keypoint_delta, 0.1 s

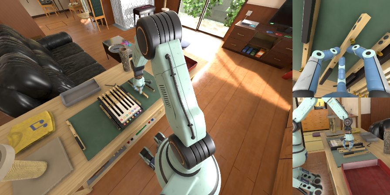R -54 631 518, 1 100 0, -71 1 -70, 20, tips 0 -11 146, 18 12 147, -18 12 147. Base. Camera 673, 0 82 57, 100 0 0

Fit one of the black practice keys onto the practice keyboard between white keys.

R496454497491500488509500511t500515491i494489496m505490496 B500500500
